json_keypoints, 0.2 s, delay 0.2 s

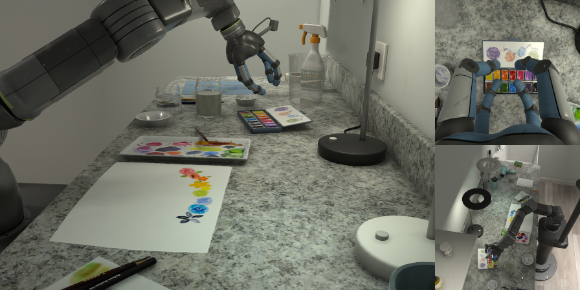R 526 485 101, 52 12 -84, -39 -84 -36, 41, tips 0 -28 147, 28 0 147, -1 28 146, -28 0 146. Camera 502 -658 322, -8 94 -32, 100 9 -1
{"arm": {"points": [463.7, 470.2, 202.0, 538.2, 510.4, 111.7, 514.4, 459.2, 89.6], "thumb": [0.0, -28.3, 146.6], "index": [28.3, 0.0, 146.8], "middle": [-0.5, 28.3, 146.1], "ring": [-28.0, -0.3, 146.4]}}

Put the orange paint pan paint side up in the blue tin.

{"arm": {"points": [426.2, 434.5, 244.9, 504.3, 482.3, 157.9, 473.2, 415.4, 129.2], "thumb": [0.0, -37.3, 146.6], "index": [37.3, 0.0, 146.8], "middle": [0.5, 37.3, 147.1], "ring": [-38.5, -0.3, 146.5]}}
